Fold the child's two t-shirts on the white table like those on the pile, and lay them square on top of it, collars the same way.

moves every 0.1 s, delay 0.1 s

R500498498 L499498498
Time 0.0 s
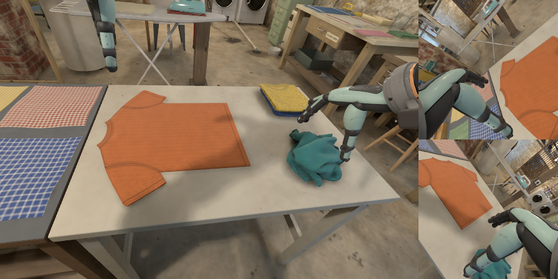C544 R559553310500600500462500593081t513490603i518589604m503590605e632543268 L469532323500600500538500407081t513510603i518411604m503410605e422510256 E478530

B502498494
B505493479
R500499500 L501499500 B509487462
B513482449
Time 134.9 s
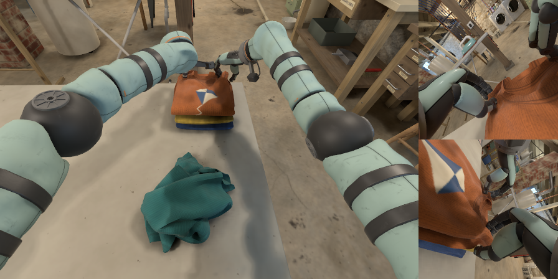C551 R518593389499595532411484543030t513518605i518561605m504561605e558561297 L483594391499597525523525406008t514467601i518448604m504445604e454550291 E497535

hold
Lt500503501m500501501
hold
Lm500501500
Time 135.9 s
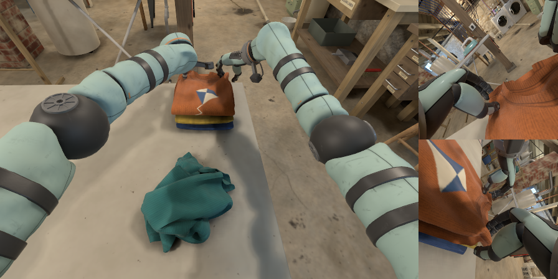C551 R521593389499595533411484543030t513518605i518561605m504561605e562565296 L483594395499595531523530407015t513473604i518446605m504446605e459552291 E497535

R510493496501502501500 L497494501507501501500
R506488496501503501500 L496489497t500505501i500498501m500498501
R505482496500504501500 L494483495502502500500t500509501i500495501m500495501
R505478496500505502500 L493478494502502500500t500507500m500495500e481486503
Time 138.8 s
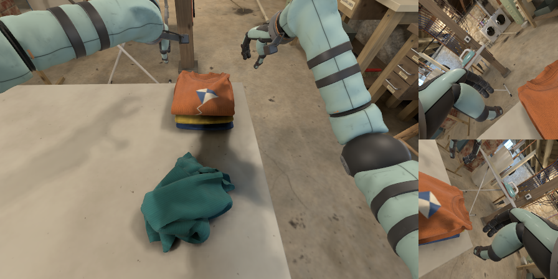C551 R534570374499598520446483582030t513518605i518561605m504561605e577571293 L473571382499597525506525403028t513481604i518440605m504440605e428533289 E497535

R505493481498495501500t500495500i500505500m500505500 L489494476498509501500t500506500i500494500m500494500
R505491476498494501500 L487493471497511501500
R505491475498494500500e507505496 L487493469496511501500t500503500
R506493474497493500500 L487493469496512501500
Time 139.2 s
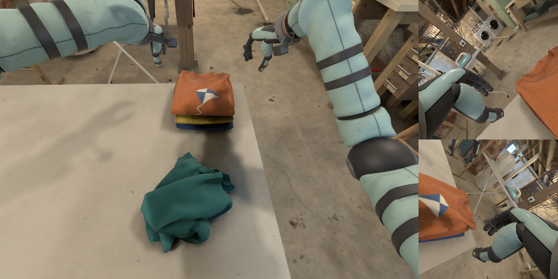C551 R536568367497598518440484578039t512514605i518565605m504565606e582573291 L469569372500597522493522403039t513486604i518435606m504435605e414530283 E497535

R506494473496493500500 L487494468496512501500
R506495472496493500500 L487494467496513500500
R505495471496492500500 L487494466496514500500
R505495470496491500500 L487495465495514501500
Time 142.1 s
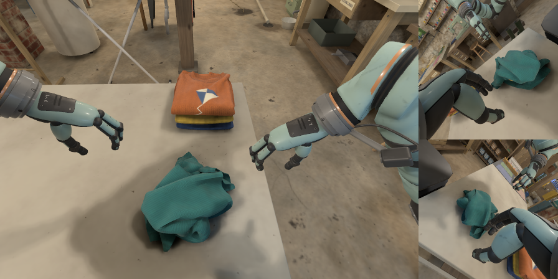C551 R536578295500600500400500504040t512513605i518565605m504566606e607582274 L455571299500600500405500469040t513487604i518434605m504434605e378528245 E497535

hold
hold
hold
B497506500
B492516500
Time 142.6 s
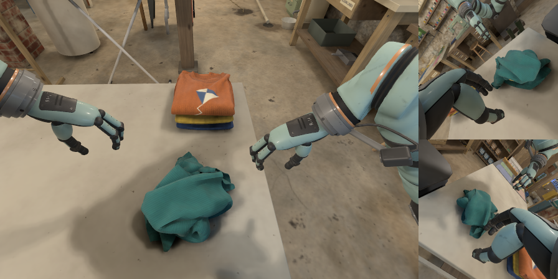C551 R535578295500600499400500504040t512513605i518565605m504566606e606582274 L455571299500600499405499469040t513487604i518434605m504434605e377528244 E497535

B486527499
B481536499
B477544499
B474551499
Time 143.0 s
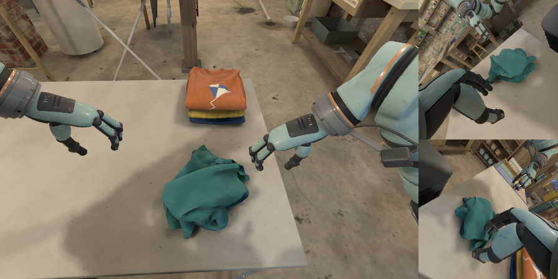C551 R535578295500600500400500504040t512513605i518565605m504566606e607582274 L455571298500600500405500469040t513487604i518434605m504434605e378528244 E497535

B473555499
B472556499
B472554499
B473551499
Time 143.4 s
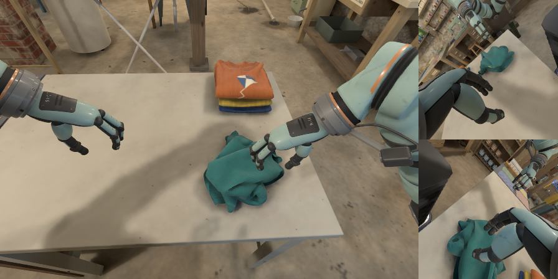C551 R536578295500600499400500504040t512513605i518565605m504566606e608582274 L455571299500600500405500469040t513487604i518434605m504434605e379528245 E497535

B477546499
R502499500500500500500 B480539499
L503499501500500501500 B485530500
B490519500
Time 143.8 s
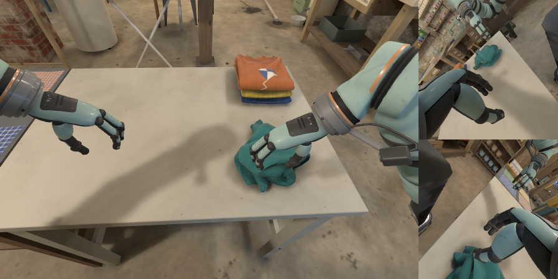C551 R536578296501600500400501504040t512513605i518565605m504566606e609583275 L456571299500600500405500469040t513487604i518434605m504434605e380529246 E497535

B496508500
hold
hold
hold
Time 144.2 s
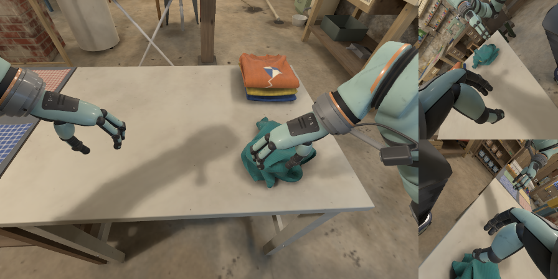C551 R536578295500600499400500504040t512513605i518565605m504566606e607582274 L456571299499600500405499469040t513487604i518434605m504434605e378528245 E497535

hold
hold
hold
hold
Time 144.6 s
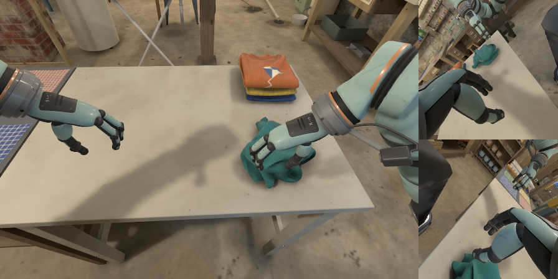C551 R536578295500600500400500504040t512513605i518565605m504566606e608582275 L455571299500600500405499468040t513487604i518434605m504434605e379528245 E497535

R509499503500504500500t500503500i500497500m500497500
R516499506500508500500t500504500i500498500m500498500
R519500507500510500500t501510499i500494499m500497499
R520500507500511500500t500503500i500498500
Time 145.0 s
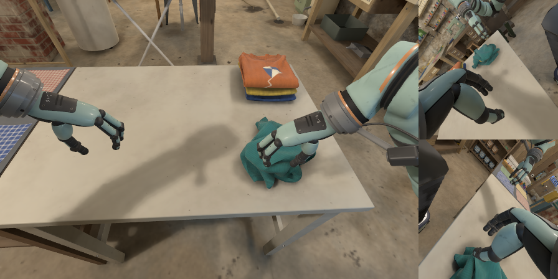C551 R541578298500600499401500514033t513518604i518562605m504563605e612582271 L455571299499600500405499469040t513487604i518434605m504434605e378528245 E497535

R521500508501512500500t500499500m500499500e509504487
R521501510501513500500e508505488
R520502510500513500500e508504488
R520503510500513499500e507504488
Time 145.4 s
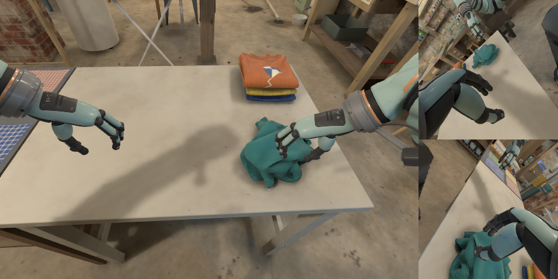C551 R550579302499600500405500532032t513517604i518562605m504562605e616583265 L455571299499600500405499469040t513487604i518434605m504434605e378528245 E497535

R520504511500514499500
R520504511500515500500
R519504511501515500500
R518505511501515500500
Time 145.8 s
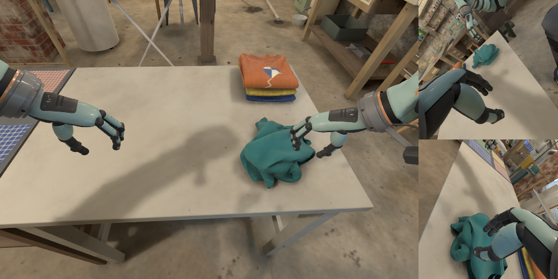C551 R559582308500600500415500552033t513517604i518562605m504562605e619585259 L455571299499600500405499469040t513487604i518434605m504434605e378529245 E497535

R517506512500515500500e500508494
R516507512500515499500e498509495
R515509513500514499500
R515511514501514500500
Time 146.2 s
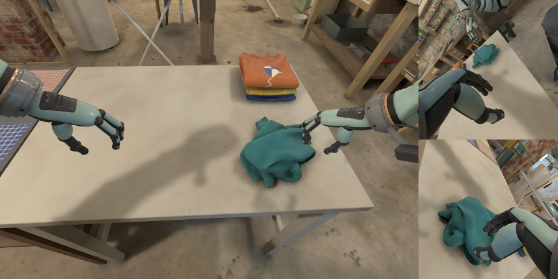C551 R566585314500600499429500570033t513517604i518562605m504562605e619588256 L455571299499600500405499469040t513487604i518434605m504434605e378528245 E497535

R513515513501514500500
R510517511500513499500
R505517506500510499500e490516495
R501517501501506500500
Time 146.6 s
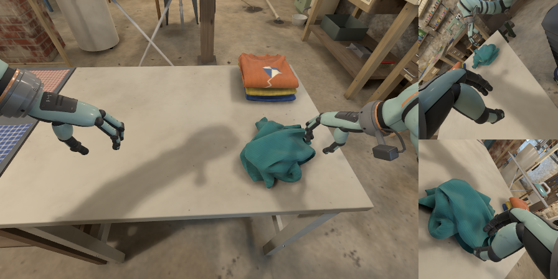C551 R570593319500600499443500582033t513517604i518562605m504562605e616595253 L455571299499600500405499469040t513487604i518434605m504434605e378529245 E497535

R500517499
R500518499
R500519499
R500517499e489515494
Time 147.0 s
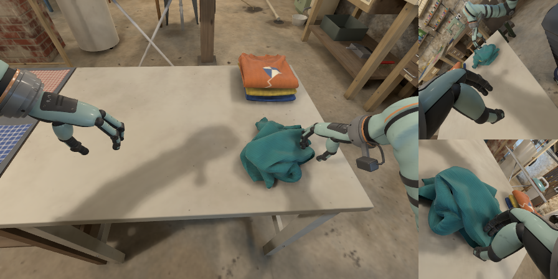C551 R570602319499600500445500583033t513517604i518562605m504562605e612601249 L455571299499600500405499469040t513487604i518434605m504434605e378529245 E497535

R500510499e492509497
Re496503500
hold
Ri500501500
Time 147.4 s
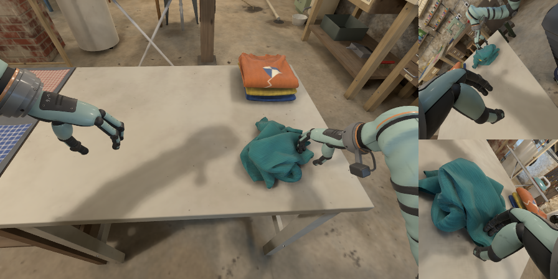C551 R570605319500600500445500583032t513517604i518562605m504562605e611604248 L455571299499600500405499469040t513487604i518434605m504434605e378528245 E497535

hold
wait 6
R500501499
R500503499
R500504499
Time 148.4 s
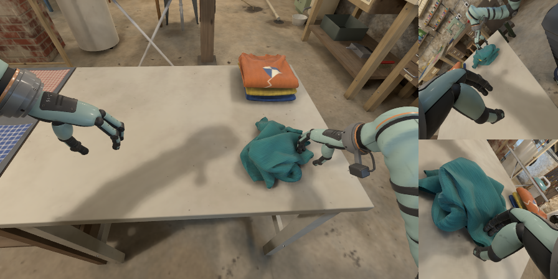C551 R570606319500600500445499583033t513517604i518562605m504562605e610604247 L455571299499600500405499469040t513487604i518434605m504434605e378528245 E497535

R500505499
hold
hold
hold
hold
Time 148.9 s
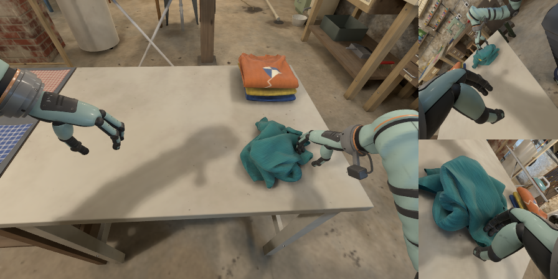C551 R570606319499600501445499583032t513517604i518562605m504562605e610605247 L455571299499600500405499468040t513487604i518434605m504434605e379529246 E497535

R500503500t500505500i500496500m500495500
hold
R500502500i500496500m500496500
R500502500t500504500i500496500m500495500
R500503500t500504500
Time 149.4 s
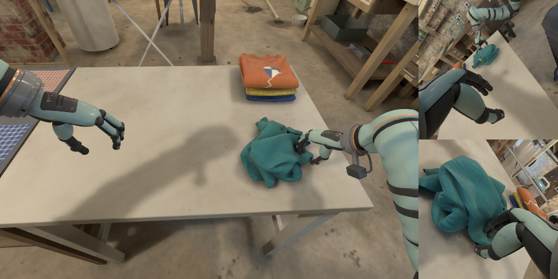C551 R570606320499600501445499583024t513521604i517558605m504557605e610605247 L455571299499600500405499469040t513487604i518434605m504434605e379529245 E497535

R500503500t500504500i500497500m500496500
R500502500t500504500i500497500m500495500
Rt500504500i500497501
R501503500t500504500m500495500
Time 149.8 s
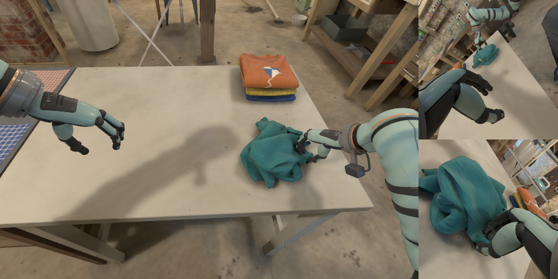C551 R570606320499600501445499583015t513526604i517555605m504553605e609605248 L455571299499600500405499469040t513487604i518434605m504434605e379529245 E497535

R501503501t500504500i501496500m500495500
R501503500t500504500i501495500m500495500
Rt500505500i500495500m500495500
Rt500505500i500499500m500495500
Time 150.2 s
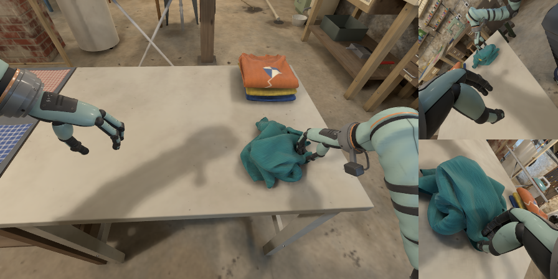C551 R570606321499600501445499583007t513530605i518551605m504548605e609605248 L455571299499600500405499469040t513487604i518434605m504434605e379529246 E497535

Rt500506500i500501500m500494500
Rt500507500m500494500
Rt500508499m500499499
Rt500509498i500499500m500497498
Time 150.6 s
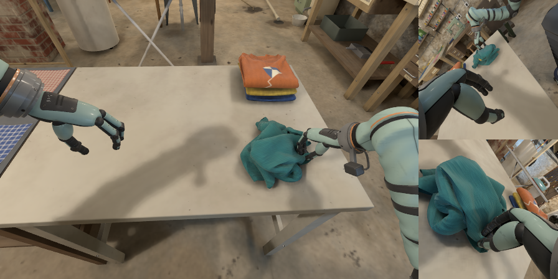C551 R570606321499600501445499583003t513532606i518551605m504545607e609605248 L455571299499600500405499469040t513487604i518434605m504434605e379529246 E497535

Rt500512495i500494498m500494497
Rt501518493i499490497m500491497
Rt502522490i499487496m501490496
hold
R501500499
R500493499i500490496
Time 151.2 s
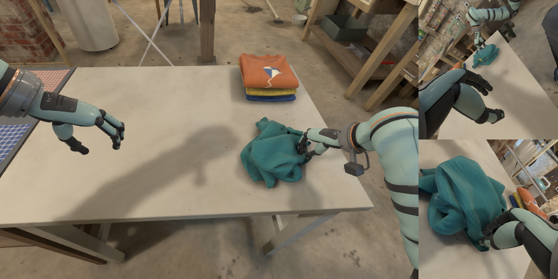C551 R570606321500600501445499583000t513536605i517548605m504544606e610605249 L455571299499600500405499469040t513487604i518434605m504434605e379529246 E497535

R499486499e504492509
R498480498e505489511
R497477497e507485512
R496476497e508483513
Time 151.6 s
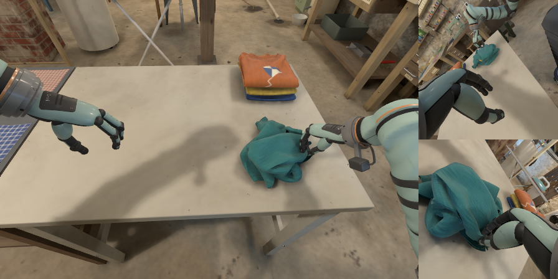C551 R569600320500600500445500583000t514536605i518548605m505544606e612599252 L455571299499600500405499469040t513487604i518434605m504434605e378528245 E497535

R496476498e507483513
R496475498501500501500e506485512
R495474498503499502500
R493475498503499503500
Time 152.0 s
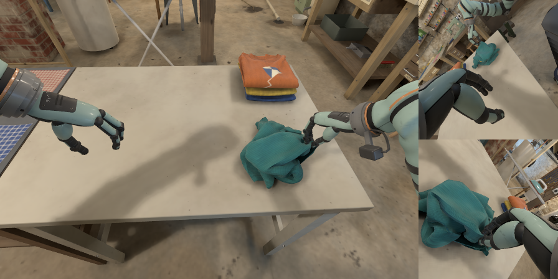C551 R567589319499600502445498583000t514536605i518548605m505544606e616592257 L455571299499600500405499469040t513487604i518434605m504434605e378528245 E497535

R493475498503499503500
R492476498504499502500
R491477498504499502500e498491511
R491478498503499502500e497492511
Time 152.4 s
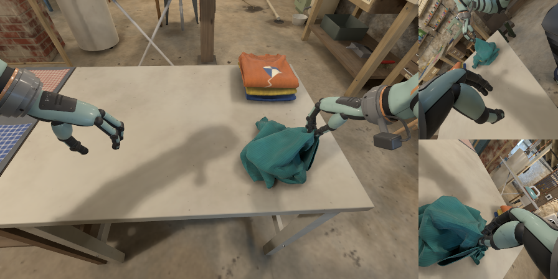C551 R563579319496600507444492582000t514536605i518548605m505544606e617587261 L455571299499600500405499469040t513487604i518434605m504434605e378528245 E497535

R491480499503499502500
R492482499503499502500
R493486498502499502500
R497492498
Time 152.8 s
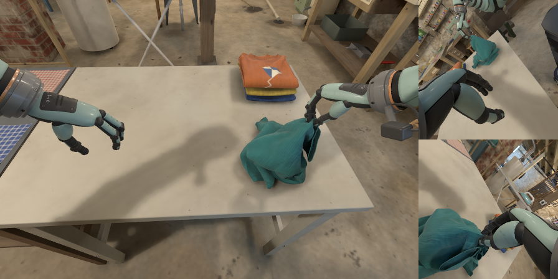C551 R560571319493599511443487581000t514536605i518548605m505544606e617583265 L455571299499600500405499469040t513487604i518434605m504434605e378528245 E497535

hold
hold
hold
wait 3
R497488499501499501500
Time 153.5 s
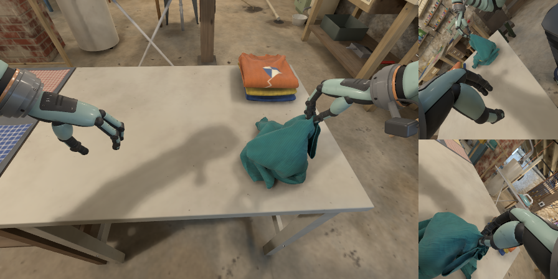C551 R559570319492599511443486581000t514536605i518548605m505544606e617582265 L455571299499600500405499469040t513487604i518434605m504434605e378528245 E497535

R494477500503498503500e497490511
R492472500504497503500e495489514
R491471500504496503500e495486514
R491469500504496503500e495485514
